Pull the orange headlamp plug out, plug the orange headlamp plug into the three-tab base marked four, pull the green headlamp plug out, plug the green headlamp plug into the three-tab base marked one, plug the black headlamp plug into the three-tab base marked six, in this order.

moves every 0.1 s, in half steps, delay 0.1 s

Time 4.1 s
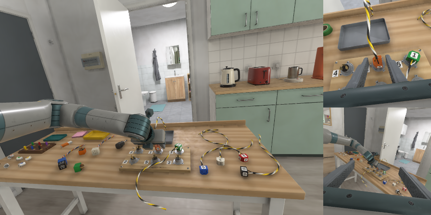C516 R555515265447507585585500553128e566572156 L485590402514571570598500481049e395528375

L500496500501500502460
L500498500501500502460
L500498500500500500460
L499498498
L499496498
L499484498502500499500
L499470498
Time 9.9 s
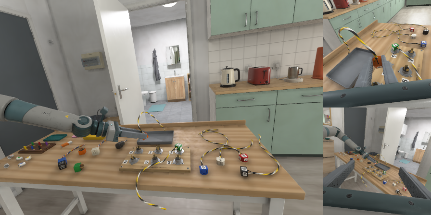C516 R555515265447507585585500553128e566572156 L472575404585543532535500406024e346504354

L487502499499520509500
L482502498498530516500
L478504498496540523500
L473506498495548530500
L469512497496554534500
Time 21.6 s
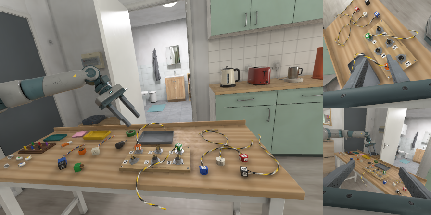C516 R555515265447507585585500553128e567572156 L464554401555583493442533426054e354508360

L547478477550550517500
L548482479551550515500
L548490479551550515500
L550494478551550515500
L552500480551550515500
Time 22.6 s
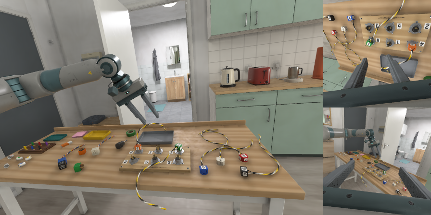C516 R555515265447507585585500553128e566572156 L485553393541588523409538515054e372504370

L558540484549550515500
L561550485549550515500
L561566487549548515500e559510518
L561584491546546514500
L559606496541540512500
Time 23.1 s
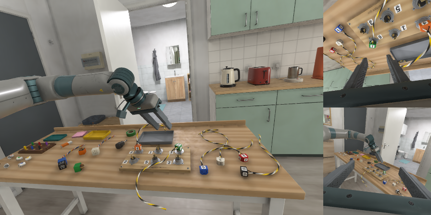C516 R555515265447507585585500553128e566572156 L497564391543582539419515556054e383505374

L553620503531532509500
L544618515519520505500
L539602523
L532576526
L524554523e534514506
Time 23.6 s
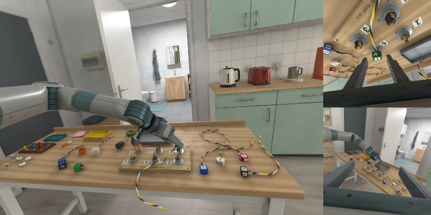C516 R555515265447507585585500553128e567572156 L508587393546577545430500571054e395512377

L515530516
hold
hold
hold
hold
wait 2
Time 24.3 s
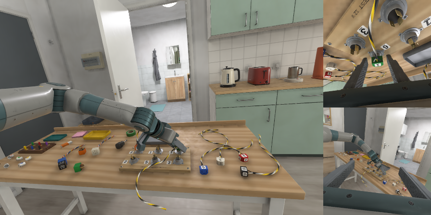C516 R555515265447507585585500553128e567572156 L511592396546577545430500571054e399514377

hold
L497498499501502502460
L497498499501502502460
L497498499500502500460
L499498498
L499496498
L499484498502500499500
L499470498
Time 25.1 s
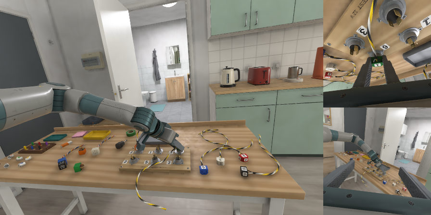C516 R555515265447507585585500553128e567572156 L510592396546577545430500572029e399514377

L499450498
L499434498
L499430498503500497500
hold
hold
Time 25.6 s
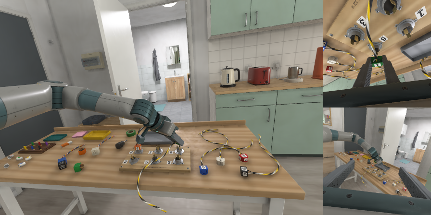C516 R555514265447507585585500553128e567572156 L510584396546577545430500572029e398511377

hold
hold
hold
hold
hold
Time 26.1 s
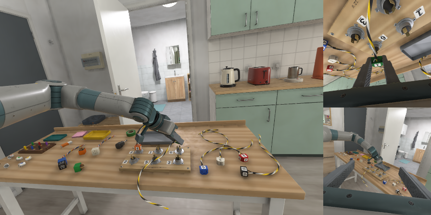C516 R555515266447507585585500553128e567572156 L510584396546577545430500572029e398511377

L499496496
hold
hold
L499496496
hold
hold
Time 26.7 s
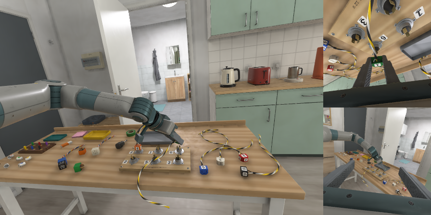C516 R555515265447507585585500553128e567572156 L510584396546577545430500572029e397511377

hold
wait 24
L494490500500488500500
L488484503502472499500
L482480503502454499500
L475482503500440500500
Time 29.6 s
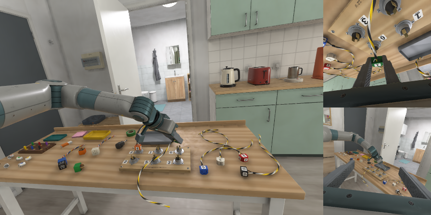C516 R555515265447507585585500553128e567572156 L509582397542577549424500565029e398511377

L470484505500432500500
L468486506501428502500
L468486506501426502500e589496504
L467488504503426501500
L467488504503426501500
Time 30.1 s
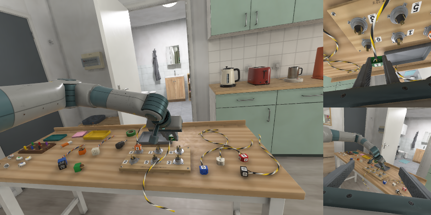C516 R555515265447507585585500553128e567572156 L503580398514577562402500522029e412511379

L467492502502426499500
L467492502500426500500
L467494502500426500500
L467494502501426502500e572488491
L468496502501428502500e574464491
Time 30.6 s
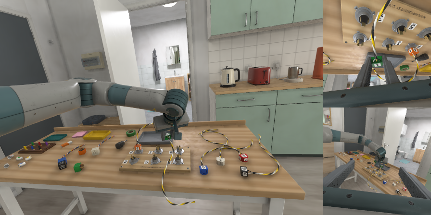C516 R555515265447507585585500553128e567572156 L497579399481577561405500469029e427512378

Re500500504 L468496502501428502500e570448488
L470498499500428500500e563444486
L468500500500426500500e564444483
L468502500502426499500e562454482
L470504501502426499500e552476484
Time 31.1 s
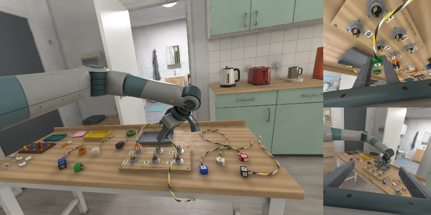C516 R555515265447507585585500553128e566572156 L490579400451576543433499426029e440503375

L472510500501428497500e539504489
L474516499501436497500e529518493
L476524499500448500500e527516492
L485530500500464500500e529512491
L491534499502478499500
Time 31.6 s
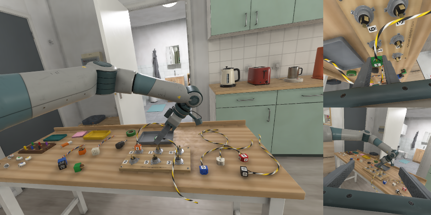C516 R555515265447507585585500553128e566572156 L485583400438576517474500403029e447502373

L496524500
L495514498
hold
hold
L499498498
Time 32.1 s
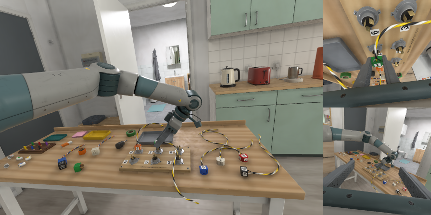C516 R555515265447507585585500553128e566572156 L484587400437576513481501402029e449503373

hold
hold
hold
L498500501
hold
hold
L500498500
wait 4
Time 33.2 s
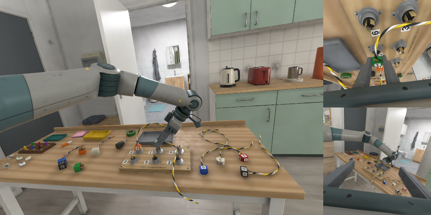C516 R555515265447507585585500553128e566572156 L484587400437576513480501402029e450503373

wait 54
L497506499
L497514497499498498500
L497520497
L499522498
L499524498499500498500
L499528498
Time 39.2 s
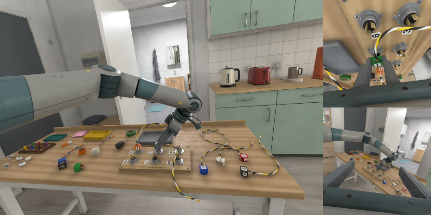C516 R555515265447507585585500553128e566572156 L484590400437577512482501402029e450505373

L497534499
L497534499
L497536499498502494500
L497538499
hold
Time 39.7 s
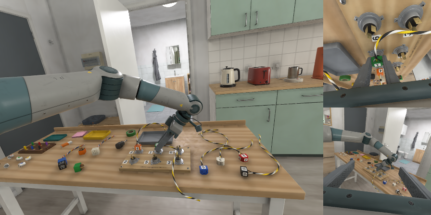C516 R555514264447507585585500553128e566572156 L484592400436576513482502402029e452507372

hold
hold
L497516499497500497500
L497504499
L497496499497500499500
L497492497
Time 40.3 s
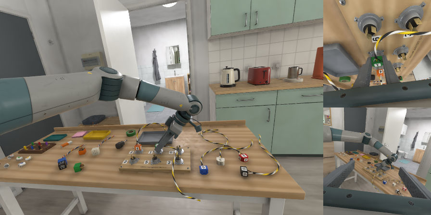C516 R555515265447507585585500553128e566572156 L484592400437576512482501402029e451507372

L497490499
L499490498500502500500
hold
hold
hold
hold
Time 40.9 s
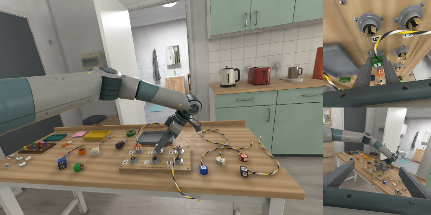C516 R555515265447507585585500553128e566572156 L484592400437577512482500402029e450506373

hold
hold
hold
hold
hold
hold
hold
hold
hold
L497490499
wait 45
L497494499
L497496499501500502525
L497498499
hold
L499502496500502500500
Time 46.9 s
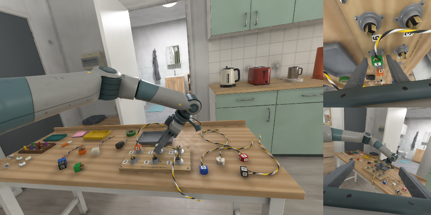C516 R555514265447507585585500553128e566572156 L484592401437577512482500402054e450506373

L501496497
L513476495
L529452491499500498500
L556432478497500488500
L577426466494500474500
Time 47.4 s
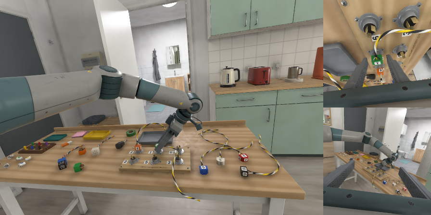C516 R555515265447507585585500553128e566572156 L486589400437577512481500402054e451505372

L593438453490502459500
L598456444486504448500e472466506
L599474440484504442500e463478510
L600484437484504437500
L600490437483502436500
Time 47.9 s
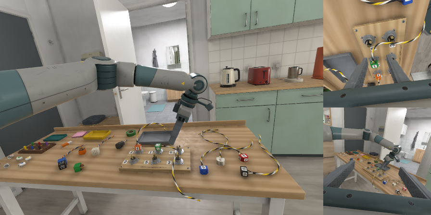C516 R555515265447507585585500553128e566572156 L505578391461592507479499402054e448497373

L600494437483502434500
L597498436483504434500
L597500436483504434500
L597504436483504434500
L597506436481504434500e451548511
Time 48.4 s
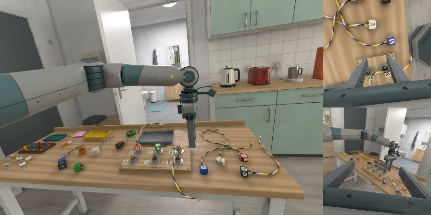C516 R555515265447507585585500553128e567572156 L525577378506600497475498403054e437500376

L596510437481504434500e459550510
L596512437483504434500
L596518437483502434500
L594524438483502436500
L585530443484502444500
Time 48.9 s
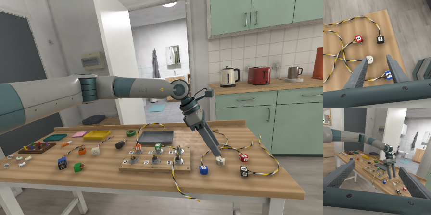C516 R555515265447507585585500553128e567572156 L546580365548586484472498404054e428510378

L572534453488502453500
L555534466491502467500
L536534477496502478500
L521524488497500488500
hold
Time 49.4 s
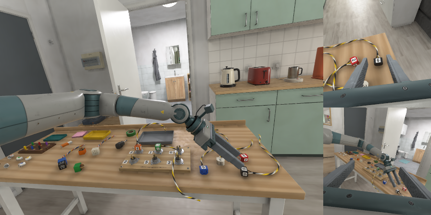C516 R555515265447507585585500553128e567572156 L560587356571566477469499405054e429524377

hold
hold
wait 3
L497500497
hold
hold
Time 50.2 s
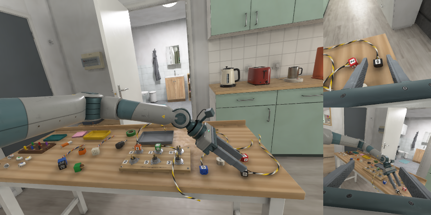C516 R555515265447507585585500553128e567572156 L561589356573564477470499405054e429526376

hold
hold
L510518494
L520536492
L520546490
L513542495
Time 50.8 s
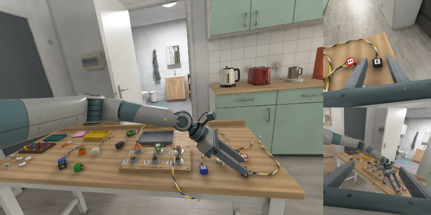C516 R555515265447507585585500553128e567572156 L563592355573565476470499405054e431527376

L504526499499500498500
L499514498
hold
L497500499500500500484
hold
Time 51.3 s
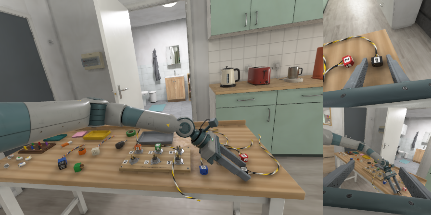C516 R555515265447507585585500553128e567572156 L564597355573564476469499405049e433531375

hold
hold
L499496498500500500462
hold
hold
hold
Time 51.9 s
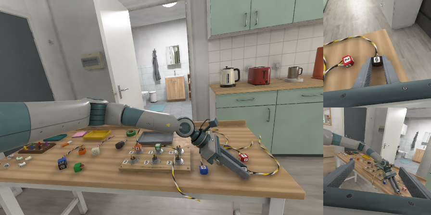C516 R555515265447507585585500553128e567572156 L564597355573564476469499405029e433531374

hold
L497490499
L497482499
L497474499
L499472496
L499478496
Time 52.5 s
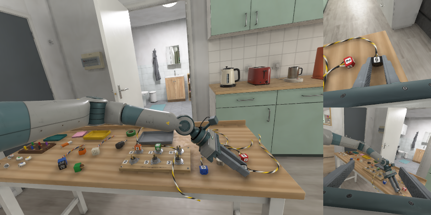C516 R555515265447507585585500553128e567572156 L564595355573564476470499405029e433530375

hold
hold
hold
hold
hold
hold
hold
hold
hold
hold
L499496498
hold
hold
hold
hold
hold
hold
hold
L497498499
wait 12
L493496498502506499500
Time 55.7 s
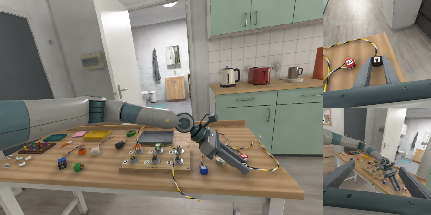C516 R555515265447507585585500553128e567572156 L564593355573564476469499405029e432529375

L486494497502512499500
L473494498500520500500
L463492497500528500500
L454492497500536500500
L447492495500542500500
